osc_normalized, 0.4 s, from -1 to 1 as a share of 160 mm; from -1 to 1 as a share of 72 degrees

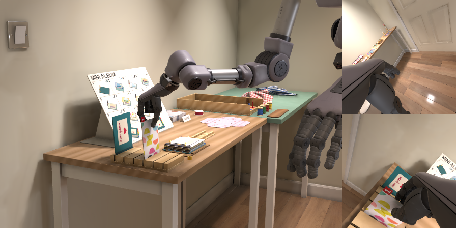R 500 -383 135, 1 -2 -100, 56 -83 2, 10, tips 15 34 124, 22 59 125, 5 59 125, -11 40 67, -27 37 59. L 593 425 239, 0 0 -100, -100 0 0, 96, tips 15 12 123, 26 -105 124, 5 -106 125, -16 -106 122, -40 -102 103. Base. Camera 1124 891 439, -47 -86 -19, -88 48 1

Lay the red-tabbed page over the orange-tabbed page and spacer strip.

[0.000, 0.000, 0.000, 0.000, 0.000, 0.000, 1.00, 0.000, 0.014, 0.001, -0.002, -0.033, 0.001, 0.000, -0.035, 0.001, 0.000, 0.000, 0.000, 0.000, 0.000, 0.000, 0.000, 0.000, 0.000, 0.000, 0.000, 0.000, -1.00, 0.000, 0.000, 0.000, 0.000, 0.000, 0.000, 0.000, 0.000, 0.000, 0.000, 0.000, 0.000, 0.000, 0.000, 0.000, 0.000, 0.000, 0.000]
